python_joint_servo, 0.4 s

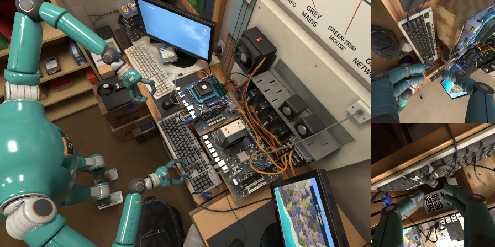R joints 52 64 -40 124 2 -61 2, 604 -217 833, 91 9 -41, 4 95 31, 39, tips 0 -28 146, 12 28 147, -12 28 147. L joints 167 74 -147 117 164 -12 172, 553 107 1002, 43 -64 -63, 81 -4 59, 30, tips 0 24 130, 12 -23 131, -12 -23 131. Torso joints 382. Base. Camera 530 -395 1776, 16 38 -91, 94 -34 2
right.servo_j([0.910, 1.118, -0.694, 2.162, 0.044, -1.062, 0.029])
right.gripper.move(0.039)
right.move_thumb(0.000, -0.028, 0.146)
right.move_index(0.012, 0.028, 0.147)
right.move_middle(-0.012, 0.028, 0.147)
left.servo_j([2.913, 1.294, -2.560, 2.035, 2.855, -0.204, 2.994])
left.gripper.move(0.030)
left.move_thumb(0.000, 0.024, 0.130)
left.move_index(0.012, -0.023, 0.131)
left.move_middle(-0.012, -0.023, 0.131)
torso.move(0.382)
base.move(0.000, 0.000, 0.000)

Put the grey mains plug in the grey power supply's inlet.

right.servo_j([0.958, 0.894, -0.843, 2.042, -0.404, -1.331, 0.006])
right.gripper.move(0.019)
right.move_thumb(0.000, -0.014, 0.142)
right.move_index(0.012, 0.016, 0.144)
right.move_middle(-0.012, 0.016, 0.145)
left.servo_j([2.911, 1.294, -2.559, 2.035, 2.855, -0.203, 2.993])
left.move_index(0.012, -0.022, 0.131)
